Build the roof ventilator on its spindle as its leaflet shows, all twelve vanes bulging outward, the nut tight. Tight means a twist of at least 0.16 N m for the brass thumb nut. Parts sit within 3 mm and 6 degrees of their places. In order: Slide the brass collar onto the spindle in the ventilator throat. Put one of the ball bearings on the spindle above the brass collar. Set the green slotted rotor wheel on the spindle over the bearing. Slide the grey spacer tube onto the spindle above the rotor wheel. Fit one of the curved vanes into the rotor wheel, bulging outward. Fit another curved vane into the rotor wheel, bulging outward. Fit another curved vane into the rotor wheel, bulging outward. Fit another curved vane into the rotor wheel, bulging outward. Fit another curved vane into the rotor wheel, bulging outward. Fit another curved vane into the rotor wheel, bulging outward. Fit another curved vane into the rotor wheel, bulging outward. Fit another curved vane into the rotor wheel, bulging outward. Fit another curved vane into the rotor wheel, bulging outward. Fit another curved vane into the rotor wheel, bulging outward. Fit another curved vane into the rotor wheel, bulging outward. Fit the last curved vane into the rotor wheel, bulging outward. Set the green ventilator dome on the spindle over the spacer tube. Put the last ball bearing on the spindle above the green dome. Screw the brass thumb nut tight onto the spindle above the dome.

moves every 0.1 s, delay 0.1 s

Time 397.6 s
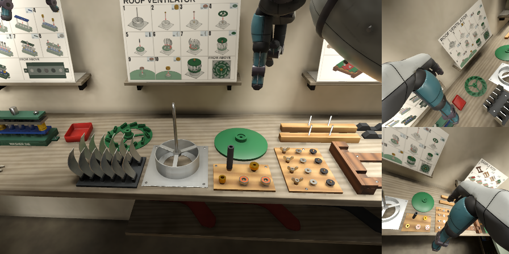C533 R539548377500600500542500591083t521486652i522625654m508555593e588542268 L397521429500600499459500409083t521514652i522375654m508445593e308539366

R500547497505507508500t500508501i500491500 L511539512499492494500t500492501i500509500
R500554497507508510500t500510501i500491500 L515546513499491492500t500490501i500509500
R500559496507509510500t500511501i500491500e512533471 L515551514500490492500t500489501i500509500e488520495
R500558495507509510500t500508499i500490500e510531470 L515550514500490492500t500492499i500510500e488519494
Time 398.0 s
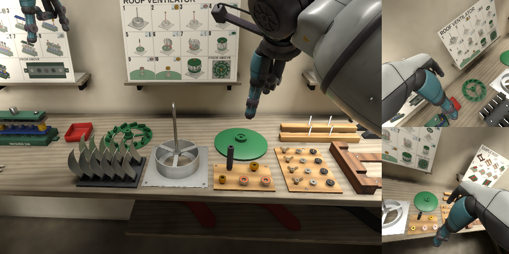C533 R538567376490599509551498586068t522497655i521615655m508555593e592553261 L403537434509600499469502405068t522503655i522385655m508445593e305547365

R499558495508509510500t500505499i500489500e509531472 L514550514500490491500t499495499i499511500e489519495
R498558496508509510500t500506499i500489500e507531473 L514551514500490491500t499494499i499511500e491520496
R497559498507508510500t500509500i500489500e505529476 L514551515500490491500t500491500i500511500e493518497
R496559500507508510500t499511500i500489500e503529480 L515551515499491491500t500489500i500510500e495517498
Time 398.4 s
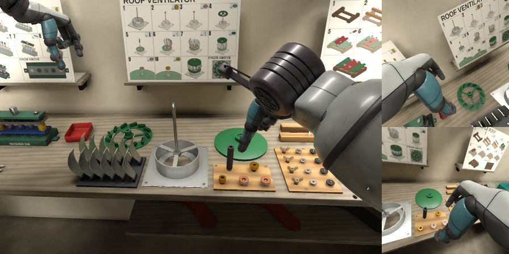C533 R537591375478595521562497578052t522506653i521601655m508555593e596565250 L409558440521598501484504401052t521495653i521399655m508445593e301554364

R493559502507508510500t500511500i501490500e502528485 L515551514499490491500t500489500i500505500e496515500
R491559503506508509500t500511500i500495500 L514551514500490492500t500489500i500504500e497515500
R488557506506507508500t500510500i500495500 L513551513500490492500t500496500i500501500
R487553509506506507500t500510500i500496500 L512552512500490492500t501495500i501510499m500500499
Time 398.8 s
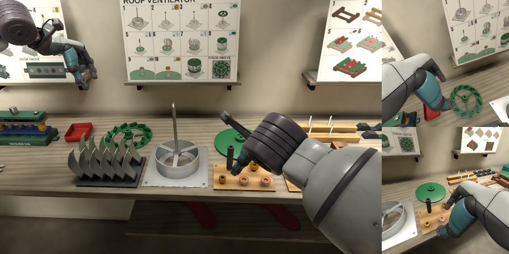C533 R533615376469589533571499571033t521519653i522591655m508554593e597577244 L416579446532595503498504400035t521481653i522407655m508445593e300561364

R487544510504505505500t500501500 L511553511500490492500t500501500i500501500m500501500
R490531508503503503500t501510498i502487497m500500497 L510553510500491492500t500497500
R494516504502502502500t500501500i500499500m500500499 L508554508500491492500t500497500m500500501e499515500
Rt500504500m500500501 L505554505500491492500t500496500e499513499
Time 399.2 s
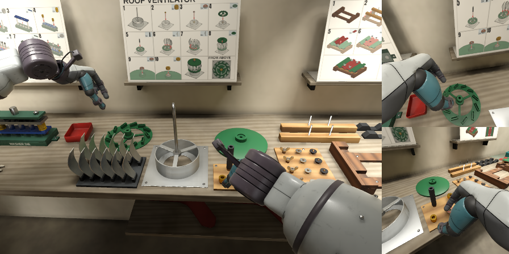C533 R528631380465585539575500567020t522528653i523581653m508554592e595587247 L421601451541591507512502401032t521479653i522409655m508446593e300568364

Rt500506500i500497500m500500501 L504553503500491492500e499514499
Rt500500501i500502500m500500501 L503551502500492493500e499515499
Rt499500500 L502544501500494495500e500513500
R500500501 L501530501501495496500
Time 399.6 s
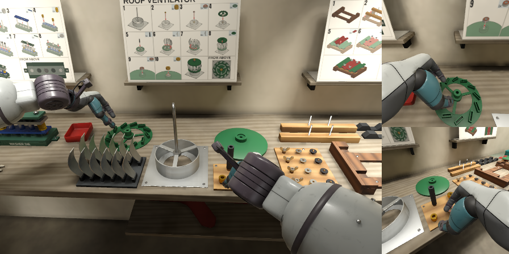C533 R528631380465585540575500566018t522530653i523583654m509554593e595588247 L422622452549586512524500403029t521476653i522408655m508446593e300574364

L500516500
hold
hold
Rt501500500
